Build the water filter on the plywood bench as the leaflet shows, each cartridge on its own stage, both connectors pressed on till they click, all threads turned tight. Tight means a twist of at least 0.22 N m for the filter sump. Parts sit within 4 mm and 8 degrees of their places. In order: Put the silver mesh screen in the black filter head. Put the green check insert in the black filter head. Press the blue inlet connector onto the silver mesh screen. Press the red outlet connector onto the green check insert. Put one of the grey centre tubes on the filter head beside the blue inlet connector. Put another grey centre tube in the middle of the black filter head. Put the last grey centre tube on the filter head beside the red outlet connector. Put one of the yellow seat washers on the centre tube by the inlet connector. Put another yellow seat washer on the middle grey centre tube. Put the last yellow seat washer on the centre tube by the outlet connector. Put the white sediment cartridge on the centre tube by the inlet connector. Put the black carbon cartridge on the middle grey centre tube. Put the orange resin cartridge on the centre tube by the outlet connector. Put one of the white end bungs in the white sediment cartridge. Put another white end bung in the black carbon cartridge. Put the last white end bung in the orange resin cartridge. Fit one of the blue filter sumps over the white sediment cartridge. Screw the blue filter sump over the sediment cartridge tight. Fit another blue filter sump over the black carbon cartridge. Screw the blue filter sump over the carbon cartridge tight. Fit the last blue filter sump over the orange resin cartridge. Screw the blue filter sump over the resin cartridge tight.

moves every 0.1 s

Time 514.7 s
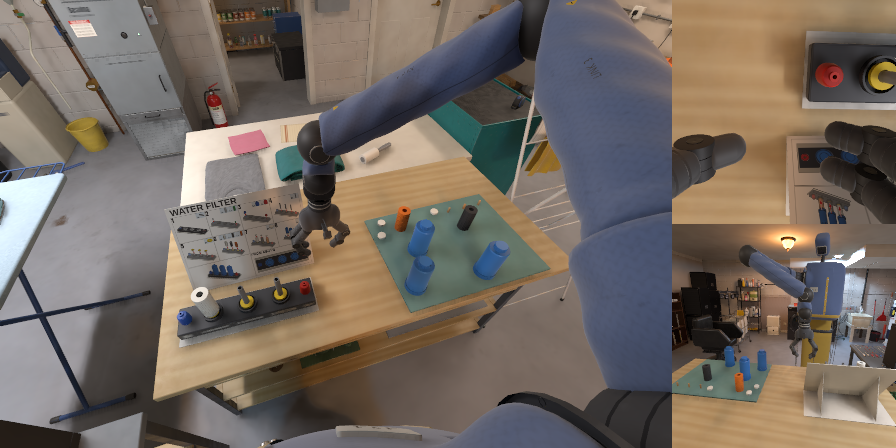C548 R492670383496600501403497475059t500459666i515540669m485540669e583525380 E491548

R549500520500500499500
R549499520
R550499520e548510487
R549500519500500499500e548517486
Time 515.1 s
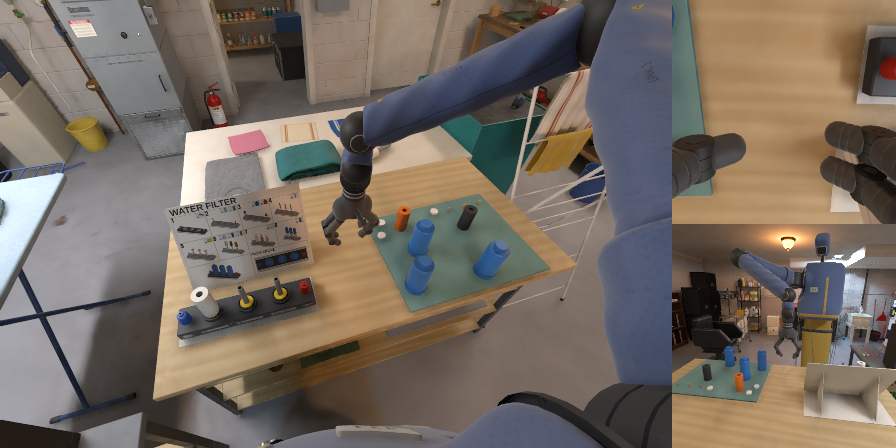C548 R514671392497600501403497475059t500459666i515540669m485540669e604526375 E491548

R549500520e544511484
R550499521e538503483
R548498520e539510482
R548500519e541519481
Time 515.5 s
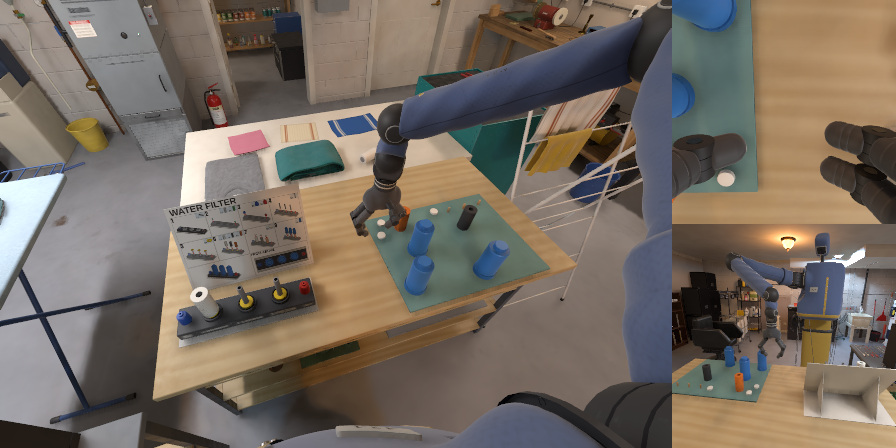C548 R536671402497600500403497475059t500459666i515540669m485540669e623529367 E491548

R550501520500500499500
R549499521
R549499520
R549499520e527509482
